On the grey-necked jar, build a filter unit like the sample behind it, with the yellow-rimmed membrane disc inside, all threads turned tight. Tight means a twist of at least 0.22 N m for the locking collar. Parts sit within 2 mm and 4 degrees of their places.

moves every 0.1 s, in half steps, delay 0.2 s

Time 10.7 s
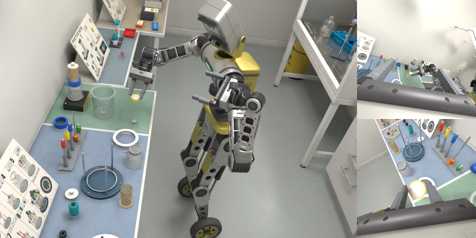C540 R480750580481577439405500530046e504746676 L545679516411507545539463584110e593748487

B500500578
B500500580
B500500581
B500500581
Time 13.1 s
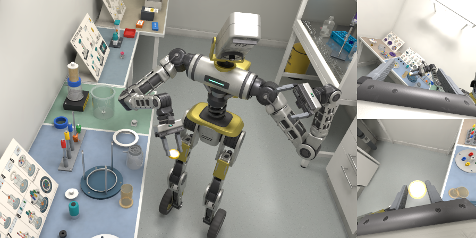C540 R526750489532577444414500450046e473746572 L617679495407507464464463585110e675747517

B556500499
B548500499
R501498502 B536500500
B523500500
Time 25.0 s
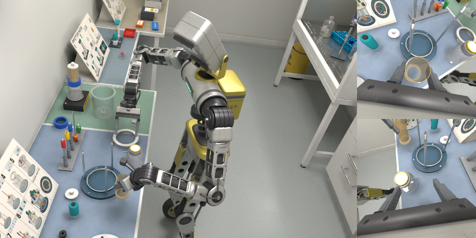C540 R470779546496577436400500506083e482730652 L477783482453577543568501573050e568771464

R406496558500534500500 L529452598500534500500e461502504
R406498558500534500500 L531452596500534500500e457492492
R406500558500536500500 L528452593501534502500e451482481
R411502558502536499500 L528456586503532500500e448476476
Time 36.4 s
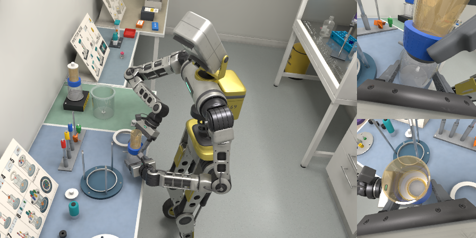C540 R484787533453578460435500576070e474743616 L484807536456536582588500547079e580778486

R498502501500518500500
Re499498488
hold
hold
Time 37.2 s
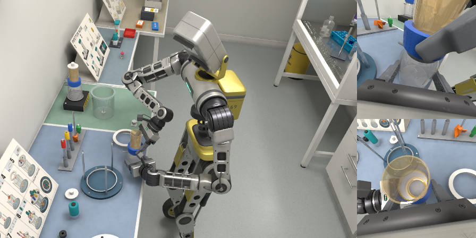C540 R484787534443578475460500591070e473742606 L484807536456536582588500547079e580779486

R502500499500498500500
R502500499500490500500e490480503
R502500499500480500500e481462511
R500500497500464500500
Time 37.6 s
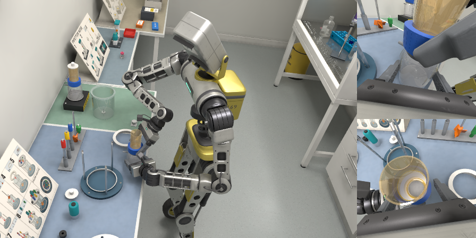C540 R484787534443578474458500591086e473742606 L484807536456536582588500547079e580779486

R500500497500448500500
R503500498500432500500
R503500498502422499500
R504500499500418497500
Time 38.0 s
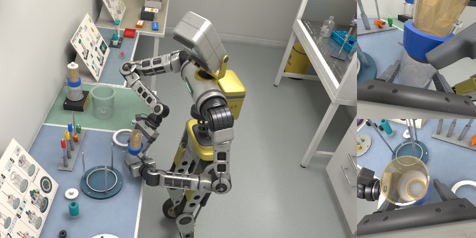C540 R484787533454578458432499573086e469734613 L485807536456537582588500547079e580778486

R504500499499418498500e495420551
R506500498499418498500e489396508
R505498496499424498500
R503496498499448498500
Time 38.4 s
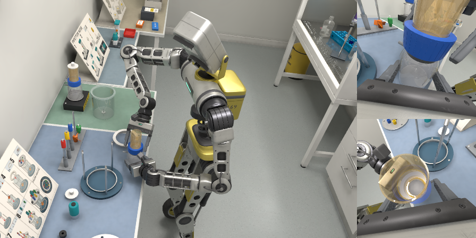C540 R485788533487579440402499521086e467719627 L485807536456537582588500547079e580779486

R502498499500470500500
R503500500500478500500
R502500499500480500500
R502500499500482500500
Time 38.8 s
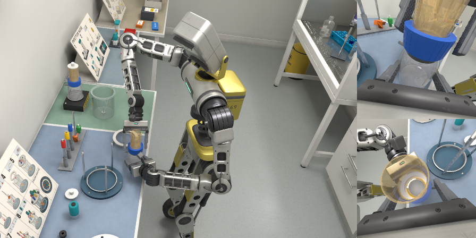C540 R485787533509579439401500486086e466700622 L485807536456537582588500547079e580779486

R502500499500482500500
R500500500500482500500
R499500498500482500500e506470461
R502500499499476498500e504482475
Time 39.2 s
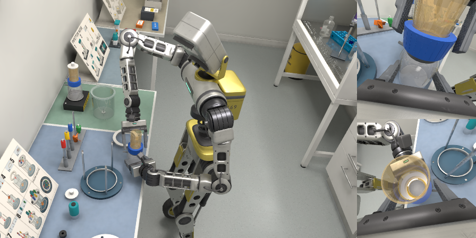C540 R486787533516578440404500473086e466690613 L485807536456536582588500547079e580779486

R502502503502478499500e501496484
hold
R500500500500498500500
R500500500
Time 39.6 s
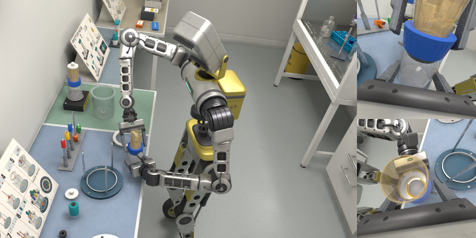C540 R486787533526578444409500458086e467686606 L485807536456537582588500547079e580778486

hold
hold
R500500500500500500478
hold
hold
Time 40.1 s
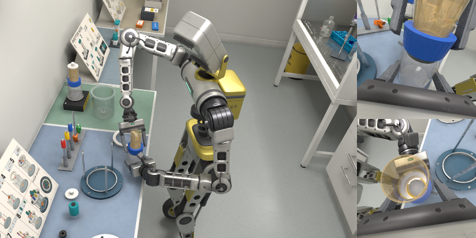C540 R486787533526578444409500458086e467686607 L485807536456537582588500547079e580778486

hold
R500500500500500500493
R499500498500506500500
R499500498500514500500
R499500498500528500500
R498500497500542500500e493532542
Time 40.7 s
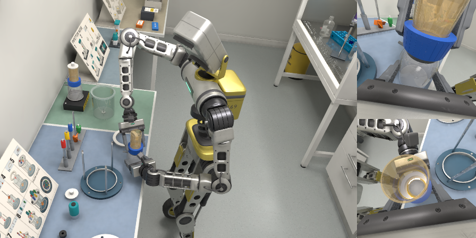C540 R486787533525578443409500460070e467686607 L485807536456537582588500547079e580778486

R498502497500554500500e491558556
R497502500500562500500e493578555
R497502500500568500500
R496500501500570500500e498584514 Le500498500
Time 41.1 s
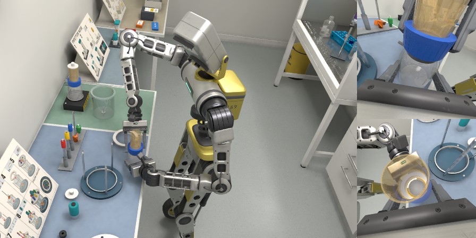C540 R485787533507579438401500488070e466693615 L485807536456536582588500547079e580779486

R496500501500570500500
R494500499500570500500e499566461
R494500499498570501500
R496500501498570501500e506560436
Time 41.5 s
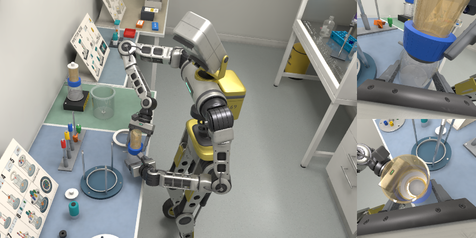C540 R485787533475579443408500540070e465711619 L485807536456536582588500547079e580779486

R494500502500568500500
R496500501500564500500
R497500502500556500500e513524436 L500502500
R497500502501546502500e507496438
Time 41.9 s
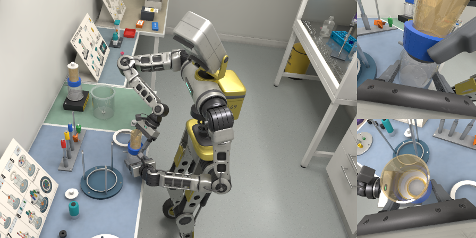C540 R484787533453579460436500576070e466724606 L485807536456536582588500547079e580778486

R497500502501532502500e503484453
R497500502498520501500e502486472
hold
R497500500501502502500
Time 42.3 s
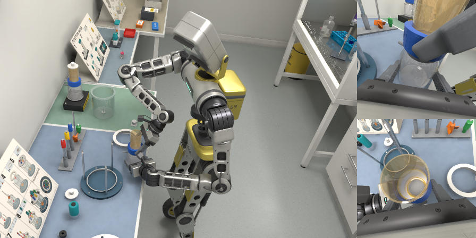C540 R484787534441579481470500595070e468726594 L484807536456536582588500547079e580778486

hold
hold
R498500501500500500516
hold
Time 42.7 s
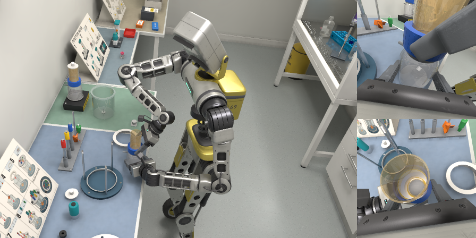C540 R484787534440579485476500597070e468725592 L484807536456536582588500547079e580779486

hold
hold
hold
R500502500500494500500
R499500498500484500500
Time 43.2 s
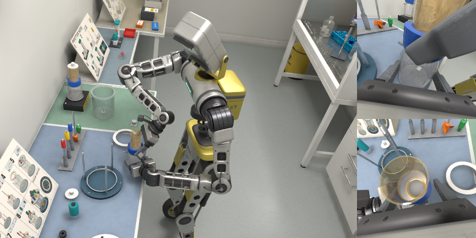C540 R484787534440579485476500597086e468725592 L484807536456536582588500547079e580779486

R499500498500470500500
R500500497500454500500
R502500499500440500500e484454553
R502500499500428500500
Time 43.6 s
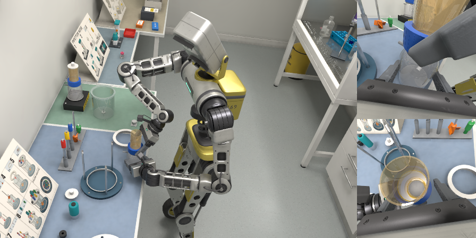C540 R484787534442579478464500593086e467723595 L484807536456536582588500547079e580779486

R503500498500422500500
R503500498500420500500e499462587
R503500498499420498500e508484593
R504500499499422498500e511484576
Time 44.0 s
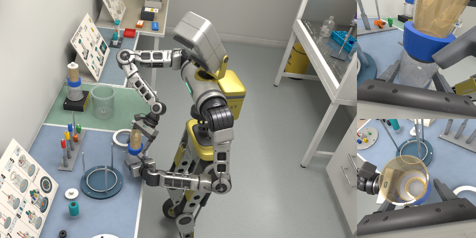C540 R484788533460579453423499564086e464712609 L485807536456536582588500547079e580779486

R506500498500422500500e507466540 Le498498501
R506500498500426500500e501440494
R506498498499436498500e498418457
R503498498497450500500
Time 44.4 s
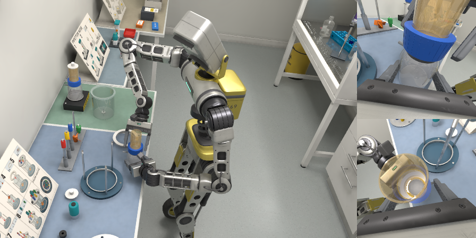C540 R485788533494579439400500510086e466707624 L485807536456536582588500547079e580778486

R500498497498466501500
R500498500500478500478
hold
R501502502502496499500
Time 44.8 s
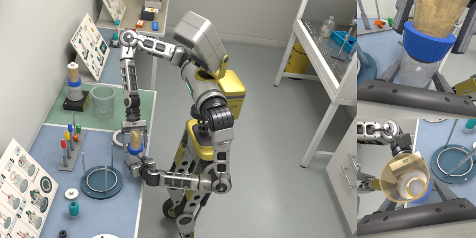C540 R485788533517578440404499472086e466690612 L485807536456536582588500547079e580778486

hold
R500502500500500500500
R502502499500506500492
R502502499500512500500
